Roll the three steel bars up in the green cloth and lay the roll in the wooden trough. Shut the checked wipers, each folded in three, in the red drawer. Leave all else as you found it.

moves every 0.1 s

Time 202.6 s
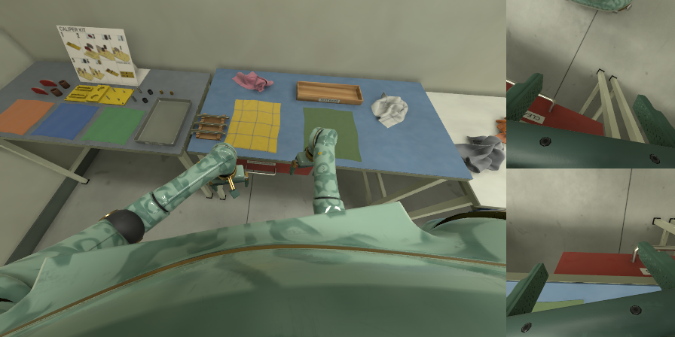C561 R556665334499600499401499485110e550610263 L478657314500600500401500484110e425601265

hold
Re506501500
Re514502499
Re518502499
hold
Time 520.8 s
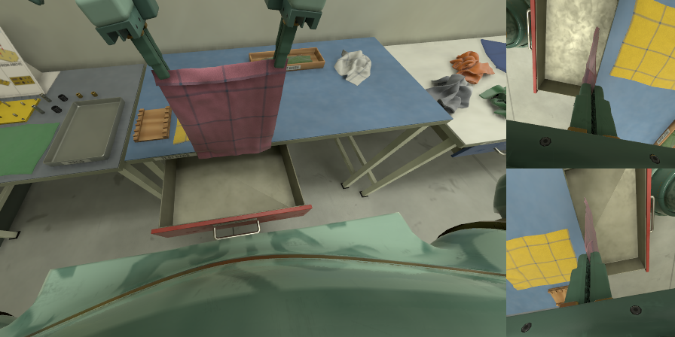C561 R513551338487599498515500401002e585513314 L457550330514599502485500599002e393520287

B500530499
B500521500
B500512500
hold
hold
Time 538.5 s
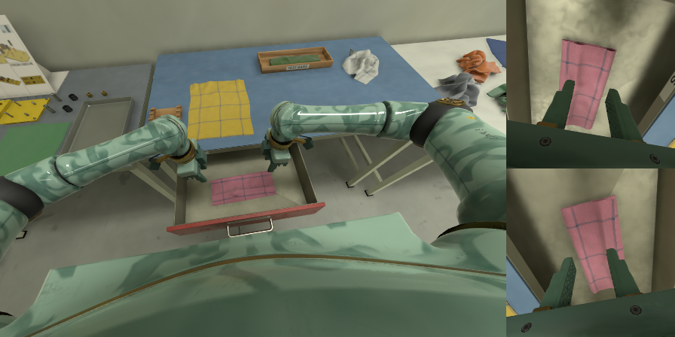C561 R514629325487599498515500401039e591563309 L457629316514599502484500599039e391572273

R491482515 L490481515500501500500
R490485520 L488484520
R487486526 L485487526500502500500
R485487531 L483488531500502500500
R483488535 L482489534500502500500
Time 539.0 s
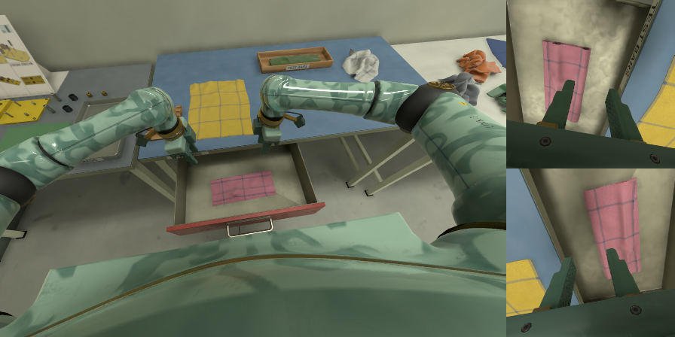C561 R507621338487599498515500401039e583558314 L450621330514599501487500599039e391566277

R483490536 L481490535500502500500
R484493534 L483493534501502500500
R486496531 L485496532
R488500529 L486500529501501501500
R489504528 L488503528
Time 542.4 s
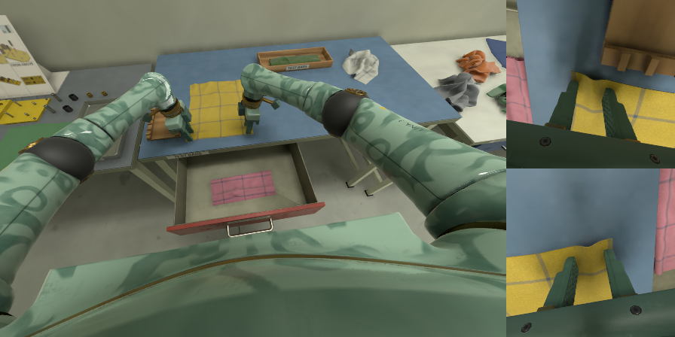C561 R494634368486599498516500401033e547562316 L438633360514599501490500600030e411567290

R500502501500500500495 L500503500500499500497
hold
R500501501501500500497 L499503500
hold
R500502501500501500497 L499503500500500500495
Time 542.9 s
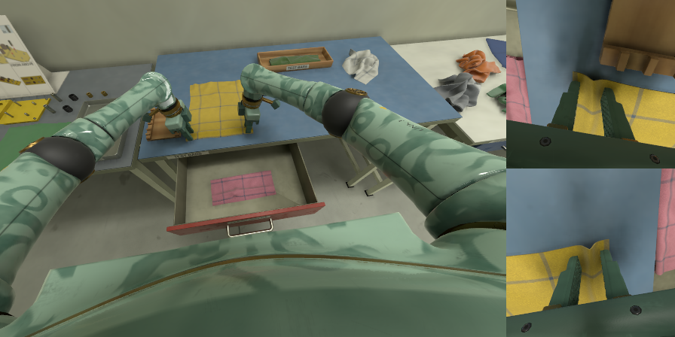C561 R494634368486599498516500401025e547562316 L438633360514599502490500599027e411567290

hold
R500502501500500500500 L499503500
hold
hold
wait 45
R500502501500500500495 L499503500500500500494
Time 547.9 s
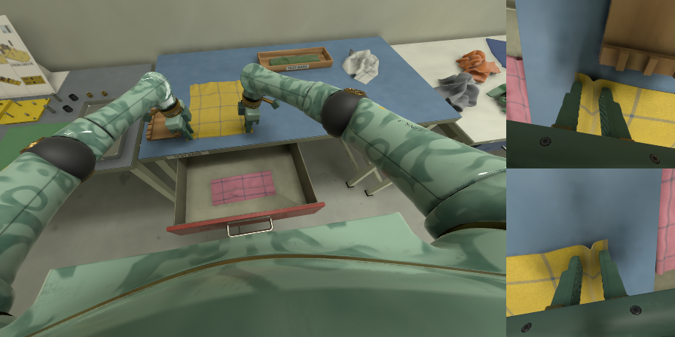C561 R494634368486599498515500401022e547562316 L438633360514599502490500599022e411567290

L499503501
hold
R500501501500500500497
hold
hold
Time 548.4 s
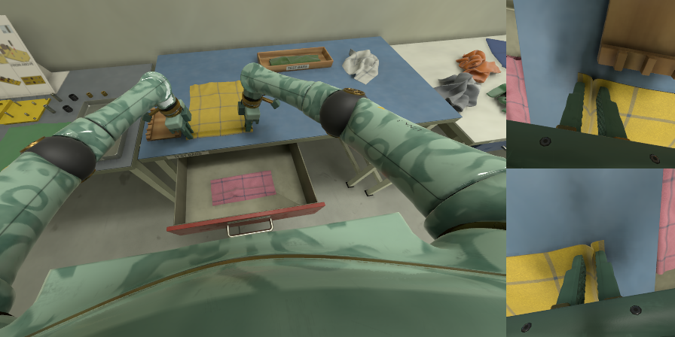C561 R494634369486599498515500401014e546562316 L438633360514599502490499599016e412567290

R500502500500500500497 L500503500499500500495
hold
R500501501
L499503500
hold
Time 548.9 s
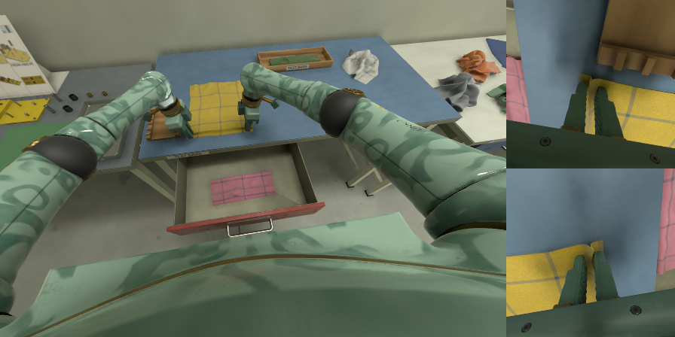C561 R494634369486599498515500401011e546562316 L438633361514599501490500599011e412567291

hold
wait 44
R500502500500500500497 L500503500500500500497
R500502501
R500501501500500500497 L499503500500500500497
hold
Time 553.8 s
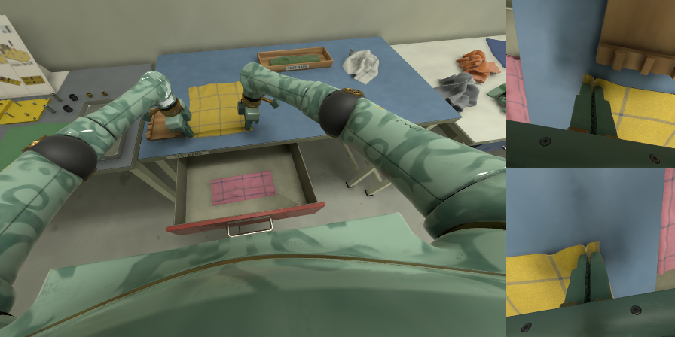C561 R494634369486599498515500401003e546562316 L438633361514599502490500599002e412567291

R501502501500500500505 L499503500500500500505
R501502501500500500495 L500503500500500501495
hold
L499503500
R500502501
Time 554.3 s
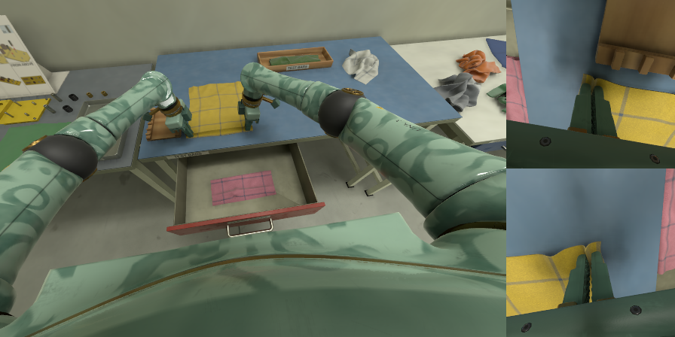C561 R494634369486599498515500401005e545562316 L438633361514599502490500599002e412566291

hold
hold
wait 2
R501496499 L500498499
R501490499 L500492499
R501483498 L500484498
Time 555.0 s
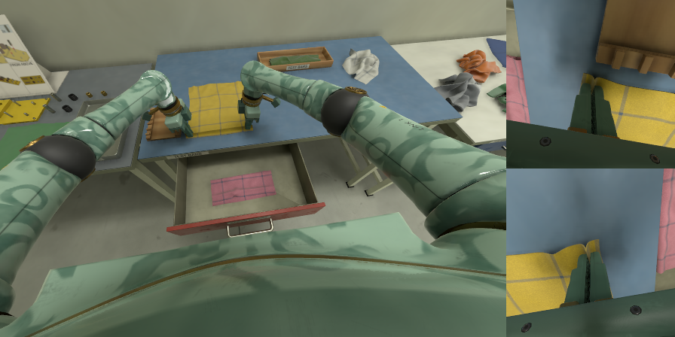C561 R494633369486599498515500401002e547561316 L438632360514599502490500599002e412566290

R501478496e515489506 L500478496
R502473495e517486507 L502473495
R504470495e517486506 L503470495
R507464495 L506465495
R509460494 L508461494499499499500
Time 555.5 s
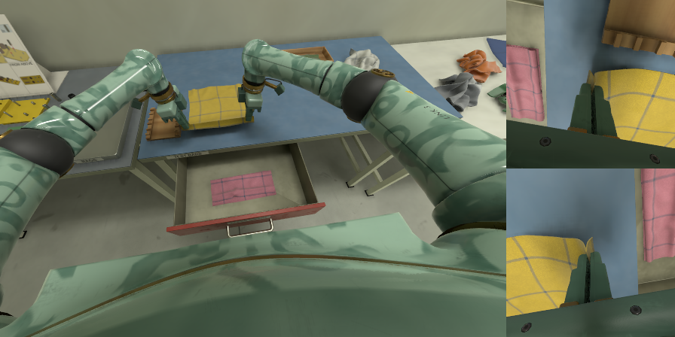C561 R496619367486599498515500401002e557554319 L439618359514599502490499599002e405560290

R511457493 L510457493
R511455492 L510455492499499500500
R512455492 L510455492
R513456491 L511456491500499500500
R512460491 L510460491500498500500
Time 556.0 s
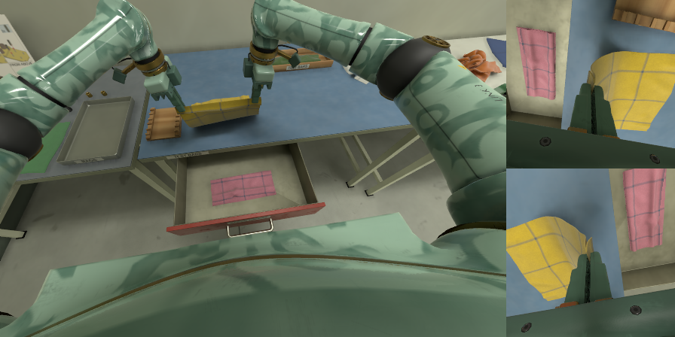C561 R502592363486599498515500401002e568542321 L445592354514599502488500599002e401549291

R510464491 L509464490
R509467490 L508467489
R509470488 L507470488
R509471486 L507471486
R509471484 L508471484499499500500
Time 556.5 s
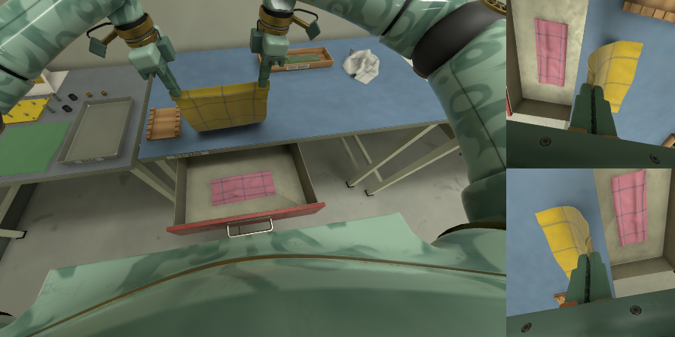C561 R507575357486599498515500401002e576531320 L450574348514599502487499599002e399538291

R510472482 L508471482
R510473481 L508472481
R509474481 L508473481500499500500
R508475482 L507475482
R508477483 L506477483
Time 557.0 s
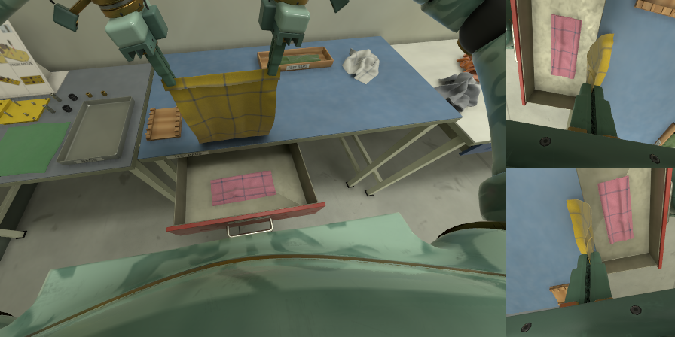C561 R511560347486599498515500401002e583522317 L454559338514599503485499599002e396527289

R508480484 L506480484
R507483486 L506483486
R505486488 L504486488499499501500
R504490492 L502490492
R503494495 L501493495
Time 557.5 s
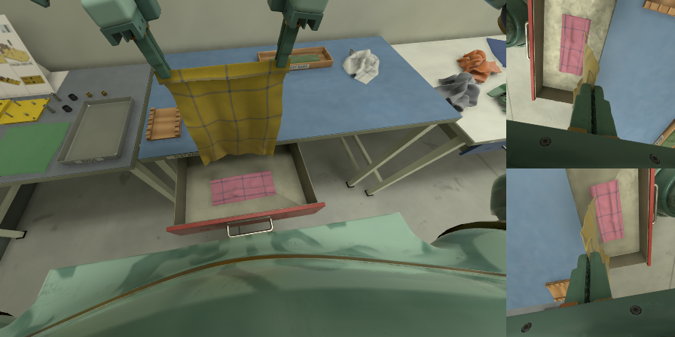C561 R514552340486599498516500401002e587516315 L457551331514599502485500599002e396520288

R501497498
hold
hold
hold
hold
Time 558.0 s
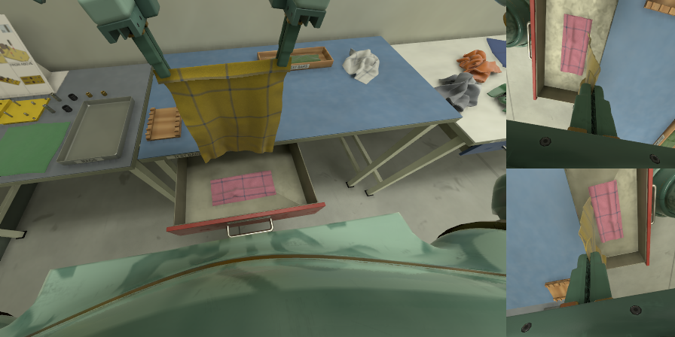C561 R514551339486599498516500401002e587515314 L457550331514599502485500599002e396519288

hold
R501500500
hold
hold
hold
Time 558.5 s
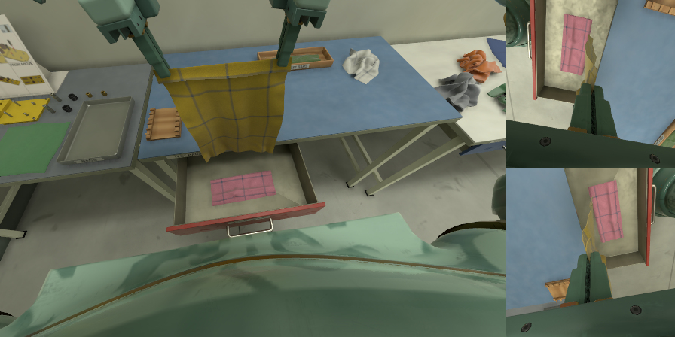C561 R515551339486599498516500401002e587515314 L457550331514599502485500599002e396519288

hold
hold
hold
hold
hold
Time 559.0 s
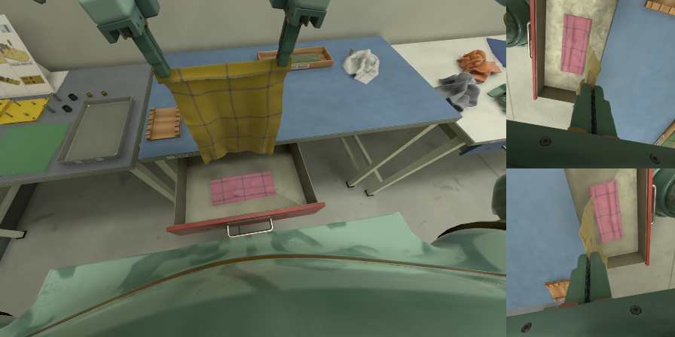C561 R515551339486599498516500401002e587515314 L457550331514599502485500599002e396519288

hold
hold
hold
hold
hold
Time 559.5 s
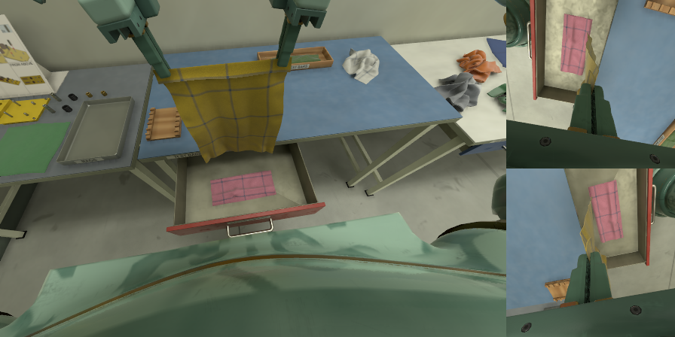C561 R515551339486599498516500401002e587515314 L457550331514599502485500599002e396519288

hold
hold
hold
hold
hold
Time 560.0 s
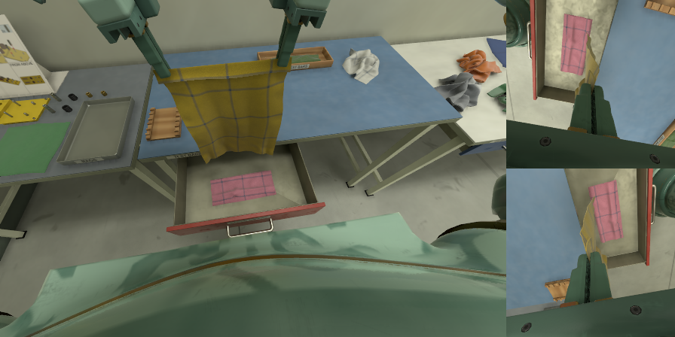C561 R515551339486599498516500401002e587515314 L457550331514599502485500599002e396519288

hold
hold
hold
hold
hold
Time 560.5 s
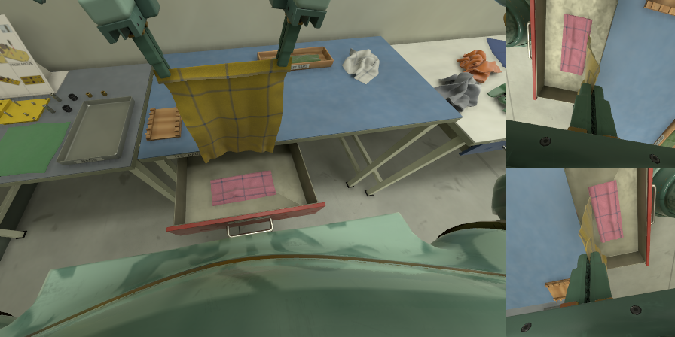C561 R515551339486599498516500401002e587515314 L457550331514599502485500599002e396519288

R500506501 L500507501
R500514501 L500514501
R500521502 L500521502
R499525502 L499525502
R499528502 L500528502e497525501
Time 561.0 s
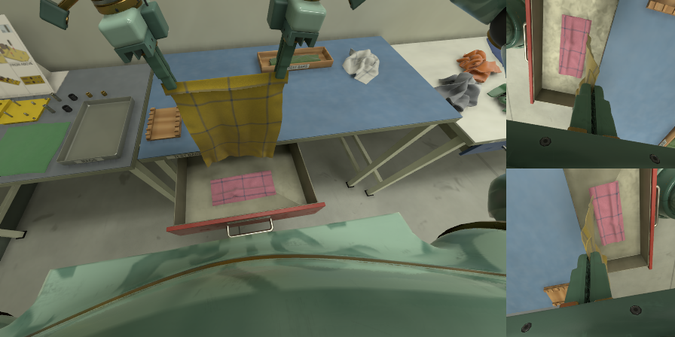C561 R514558340486599498515500401002e588520315 L458557331514599502485500599002e395525288

R499530502 L500530502
R500531502 L500531501
R500531501 L501531501
R499528500 L501528500
R499525500 L500525499
